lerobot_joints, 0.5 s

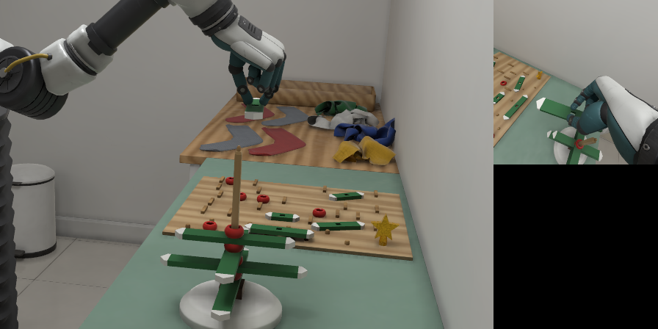R joints 59 47 74 48 -93 16, 574 -534 327, 12 32 -94, 94 -34 0, 3, tips 15 32 124, 16 56 125, 7 45 64, -10 43 56, -22 42 51. Torso joints 304. Base. Camera 281 -1546 513, 26 93 -27, 97 -25 5
{"j1.pos": 59.4, "j2.pos": 47.2, "j3.pos": 73.6, "j4.pos": 48.2, "j5.pos": -93.3, "j6.pos": 15.6, "grip.pos": 3, "thumb_x.pos": 15.1, "thumb_y.pos": 32.3, "thumb_z.pos": 123.8, "index_x.pos": 16.5, "index_y.pos": 56.3, "index_z.pos": 125.0, "middle_x.pos": 6.6, "middle_y.pos": 44.8, "middle_z.pos": 63.6, "ring_x.pos": -10.3, "ring_y.pos": 42.9, "ring_z.pos": 56.3, "little_x.pos": -21.9, "little_y.pos": 42.1, "little_z.pos": 51.2, "t1.pos": 304.4, "forward.pos": 0.0, "left.pos": 0.0, "turn_left.pos": 0.0}

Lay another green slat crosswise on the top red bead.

{"j1.pos": 59.3, "j2.pos": 47.1, "j3.pos": 74.0, "j4.pos": 48.1, "j5.pos": -93.4, "j6.pos": 15.8, "grip.pos": 0, "thumb_x.pos": 16.0, "thumb_y.pos": 39.1, "thumb_z.pos": 121.8, "index_x.pos": 17.3, "index_y.pos": 50.1, "index_z.pos": 122.9, "middle_x.pos": 6.6, "middle_y.pos": 44.8, "middle_z.pos": 63.8, "ring_x.pos": -10.7, "ring_y.pos": 42.4, "ring_z.pos": 56.0, "little_x.pos": -21.2, "little_y.pos": 41.7, "little_z.pos": 51.8, "t1.pos": 304.3, "forward.pos": -18.3, "left.pos": -61.1, "turn_left.pos": -1.9}
